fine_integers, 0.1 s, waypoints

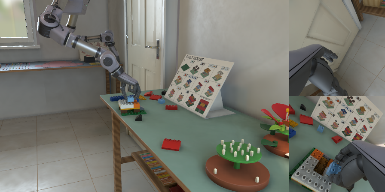R 327 -512 85, 0 2 -100, 99 11 1, 25, tips 15 27 124, 22 68 125, 5 68 125, -12 43 55, -28 41 51. L 218 358 152, -47 26 -85, -88 -3 48, 96, tips 15 12 123, 26 -105 124, 5 -106 125, -16 -106 122, -39 -101 104. Base. Camera 254 -1757 428, 11 96 -26, 99 -12 0
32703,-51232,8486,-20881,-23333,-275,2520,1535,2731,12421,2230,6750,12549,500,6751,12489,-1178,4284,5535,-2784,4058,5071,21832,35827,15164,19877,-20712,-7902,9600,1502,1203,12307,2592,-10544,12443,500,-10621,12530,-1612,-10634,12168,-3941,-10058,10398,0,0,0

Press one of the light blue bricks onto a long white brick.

32397,-51227,7698,-20889,-23541,-148,1138,1970,6458,10752,2029,4738,11850,500,4876,11705,-1162,4240,5573,-2765,4069,5073,21850,35775,15164,19865,-20706,-7896,9600,1500,1199,12308,2592,-10544,12443,500,-10621,12530,-1612,-10634,12168,-3973,-10203,10318,-5,3,0
